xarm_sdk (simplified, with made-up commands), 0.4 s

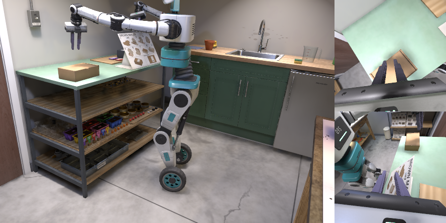R 429 -271 1150, -9 71 -70, 96 -12 -25, 31. L 695 212 1043, 25 -24 -94, -71 -70 -1, 26. Base. Camera -240 1819 1307, 16 -92 -37, -98 -19 5
right.set_servo_cartesian([428.7, -270.9, 1150.0, -159.9, -42.2, 68.9])
right.set_gripper_position(207)
left.set_servo_cartesian([694.8, 211.6, 1042.9, -179.5, -20.1, -45.8])
left.set_gripper_position(173)
base.move(0.0, 0.0, 0.0)

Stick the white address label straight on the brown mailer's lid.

right.set_servo_cartesian([456.2, -382.8, 1171.1, -132.7, -44.1, 26.1])
right.set_gripper_position(206)
left.set_servo_cartesian([695.0, 211.2, 1042.6, -179.5, -20.1, -45.8])
